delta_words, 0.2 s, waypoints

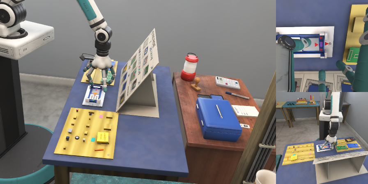R -108 728 1303, 0 100 0, 82 0 57, 76, tips 0 -51 147, 113 -37 129, 25 35 147, -25 35 147, -113 -37 129. Base. Camera 786, 6 51 86, 99 -12 0

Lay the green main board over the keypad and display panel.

R right 3 away 20 cw 6 close 9t500506500i499500500m498497500r502498500l501500500 B500500500
